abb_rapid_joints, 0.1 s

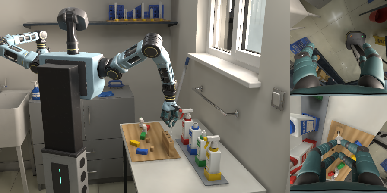R joints 31 131 -81 127 -80 38 38, 182 -507 201, 0 -1 -100, -73 68 0, 5, tips 19 -9 131, 19 12 132, -19 5 130, -19 -5 130. L joints 28 112 -13 117 115 -96 111, 341 410 436, 0 0 -100, 0 -100 0, 112, tips 19 66 131, 19 -66 131, -19 -66 131, -19 66 131. Torso joints 831. Base. Camera -1424 -888 840, 91 30 -28, 31 -95 0
T_ROB_R: MoveAbsJ [30.5,131.0,-80.8,127.5,-80.4,38.0,38.1], vmax, fine, tool0;
T_ROB_R: g_MoveTo 4.8;
T_ROB_R: Set_thumb [18.8,-9.5,131.2];
T_ROB_R: Set_index [18.6,11.5,131.8];
T_ROB_R: Set_middle [-18.6,5.2,129.7];
T_ROB_R: Set_ring [-18.6,-5.2,130.0];
T_ROB_L: MoveAbsJ [28.4,111.6,-13.1,117.4,114.7,-95.6,110.8], vmax, fine, tool0;
T_ROB_L: g_MoveTo 111.7;
T_ROB_L: Set_thumb [18.6,66.1,131.0];
T_ROB_L: Set_index [18.6,-66.1,131.0];
T_ROB_L: Set_middle [-18.6,-66.1,131.0];
T_ROB_L: Set_ring [-18.6,66.1,131.0];
Set_torso [830.6];
Set_base [0.0,0.0,0.0];

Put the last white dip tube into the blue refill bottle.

T_ROB_R: MoveAbsJ [32.0,134.5,-79.1,128.9,-77.0,40.7,35.5], vmax, fine, tool0;
T_ROB_R: g_MoveTo 0.0;
T_ROB_R: Set_thumb [18.8,7.1,123.0];
T_ROB_R: Set_index [18.6,-13.0,119.1];
T_ROB_R: Set_middle [-18.6,-13.2,118.4];
T_ROB_R: Set_ring [-18.6,13.4,118.7];
T_ROB_L: MoveAbsJ [28.5,111.6,-13.3,117.4,114.7,-95.6,110.8], vmax, fine, tool0;
